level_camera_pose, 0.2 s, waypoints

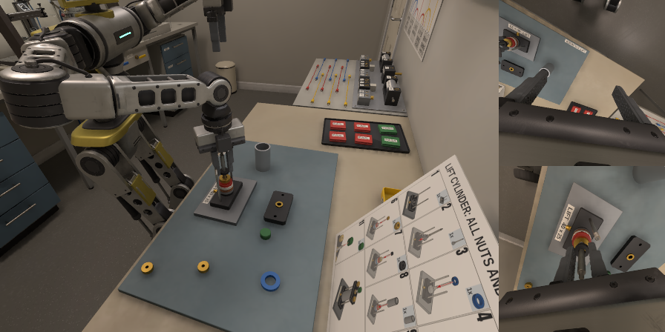R -84 406 535, 0 100 0, 94 0 35, 23. L -94 167 826, 0 100 0, 7 0 100, 110. Base. Camera 526, -3 60 80, 100 5 0
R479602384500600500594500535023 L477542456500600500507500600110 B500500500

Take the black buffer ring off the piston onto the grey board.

R479595384500600500594500535000
